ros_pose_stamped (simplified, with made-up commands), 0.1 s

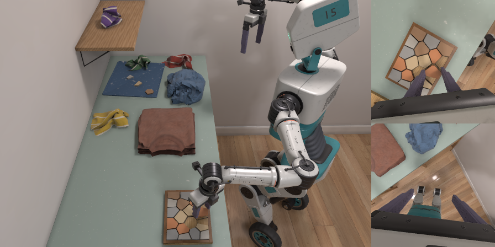R 368 -29 374, 0 0 -100, 0 -100 0, 128. L 102 680 49, 14 -3 -99, -19 -98 0, 51. Base. Camera -258 1198 1060, 48 -57 -67, -76 -65 0
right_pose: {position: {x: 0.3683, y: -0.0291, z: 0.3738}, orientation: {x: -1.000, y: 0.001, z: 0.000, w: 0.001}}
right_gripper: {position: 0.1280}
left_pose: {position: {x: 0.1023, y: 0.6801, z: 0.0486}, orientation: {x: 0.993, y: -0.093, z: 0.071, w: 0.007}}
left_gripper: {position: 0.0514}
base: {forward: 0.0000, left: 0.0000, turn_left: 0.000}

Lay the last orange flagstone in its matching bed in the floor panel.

right_pose: {position: {x: 0.3682, y: -0.0290, z: 0.3745}, orientation: {x: -1.000, y: 0.000, z: 0.000, w: 0.001}}
left_pose: {position: {x: 0.1026, y: 0.6799, z: 0.0444}, orientation: {x: 0.993, y: -0.092, z: 0.072, w: 0.006}}
left_gripper: {position: 0.0419}
